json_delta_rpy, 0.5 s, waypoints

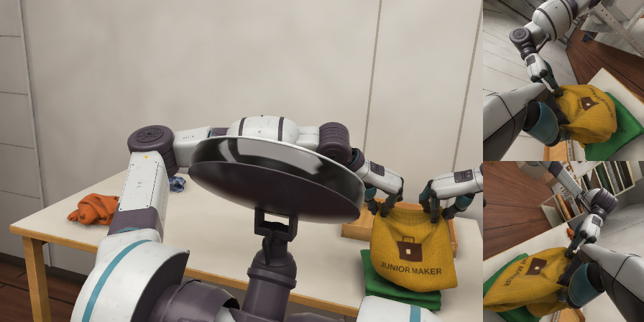R 782 -243 1032, 45 19 -87, -19 97 12, 0, tips 21 44 154, 31 62 155, 6 65 154. L 755 -108 1031, 49 -2 -87, -19 97 -13, 0, tips 21 -43 155, 29 -63 155, 5 -63 155. Base. Camera -375 -182 1487, 88 37 -30, 40 -92 3

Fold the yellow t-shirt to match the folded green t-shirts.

{"right": {"position": {"x": 0.1, "y": -0.2, "z": 0.0}, "thumb": {"thumb_x": 2.9, "thumb_y": 23.0, "thumb_z": -8.2}, "index": {"index_x": -2.3, "index_y": -14.3, "index_z": -5.6}, "middle": {"middle_x": 0.3, "middle_y": -5.8, "middle_z": -2.9}}, "left": {"position": {"x": -0.3, "y": -0.5, "z": 0.0}, "thumb": {"thumb_x": 2.2, "thumb_y": -24.2, "thumb_z": -8.1}, "index": {"index_x": -0.6, "index_y": 15.9, "index_z": -6.0}, "middle": {"middle_x": 1.1, "middle_y": 6.3, "middle_z": -2.7}}, "base": {"forward": 0.1, "left": 0.1, "turn_left": 0.0}}
